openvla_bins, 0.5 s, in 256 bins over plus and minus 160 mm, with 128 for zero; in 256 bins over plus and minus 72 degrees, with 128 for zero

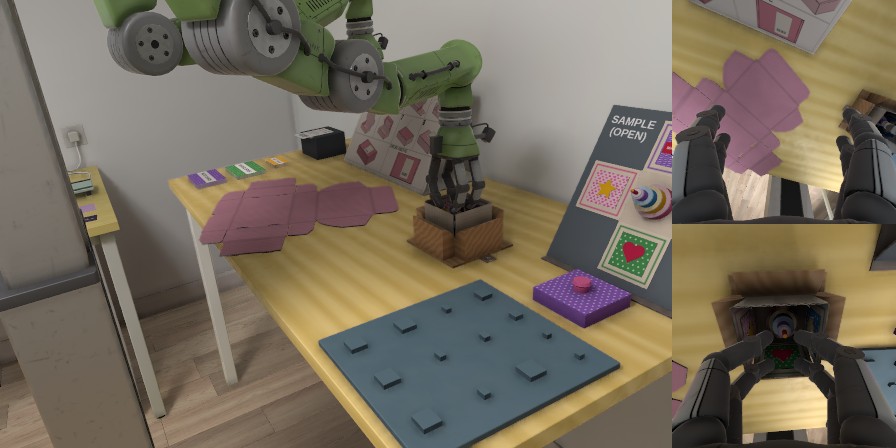R 229 -41 1015, 6 95 31, 45 25 -86, 22, tips 19 -19 146, 18 19 146, -18 20 146, -18 -20 146. L 68 -279 1211, 10 91 39, 72 21 -66, 126, tips 18 74 147, 18 -74 147, -18 -74 147, -18 74 147. Base. Camera 476, -10 -91 -39

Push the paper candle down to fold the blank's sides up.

129 141 133 128 128 128 46 128 128 128 128 128 128 128 128 128 128 128 128 128 128 128 128 128 128 255 128 128 128 128 128 128 128 128 128 128 128 128 128 128 128
